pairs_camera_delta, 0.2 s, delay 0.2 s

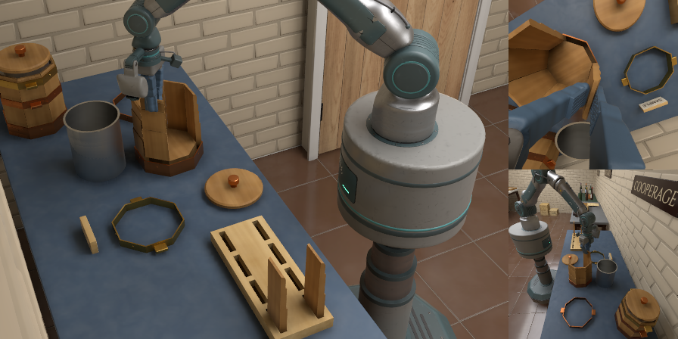R -262 -164 1821, 0 79 62, -28 59 -75, 8. Base. Camera 1247, -1 -77 -63

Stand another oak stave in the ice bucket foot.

position x=-3 y=+7 z=+7 grip=-8 | base forward=+0 left=+0 turn_left=+0.0
